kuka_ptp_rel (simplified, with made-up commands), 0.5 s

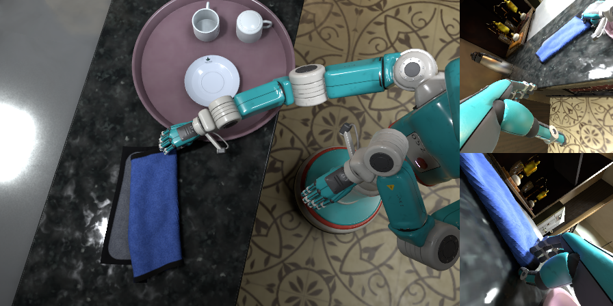R joints 60 32 -22 47 35 -31 1, 550 -312 1018, 52 -7 -85, 84 -12 52, 24, tips 10 14 82, 14 46 83, 3 49 83, -8 46 80, -19 47 72. L joints 107 0 -59 85 61 -116 72, 343 -55 1202, 0 0 -100, -100 0 0, 63, tips 10 8 81, 14 -69 82, 3 -70 83, -8 -70 80, -19 -69 68. Torso joints 418. Camera 544 -55 1995, -11 -18 -98, -85 52 0

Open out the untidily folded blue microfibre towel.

R: PTP_REL {A1 -0.24, A2 -0.20, A3 -0.04, A4 -0.63, A5 0.23, A6 0.79, A7 -0.35}
R: GRIP(9.4)
R: SET_thumb({thumb_x 0.2, thumb_y 5.7, thumb_z -0.2})
R: SET_index({index_x 0.0, index_y -5.8, index_z 0.1})
R: SET_middle({middle_x 0.0, middle_y -7.2, middle_z 0.1})
R: SET_ring({ring_x 0.0, ring_y -4.5, ring_z 0.0})
R: SET_little({little_x 0.1, little_y -5.0, little_z 0.1})
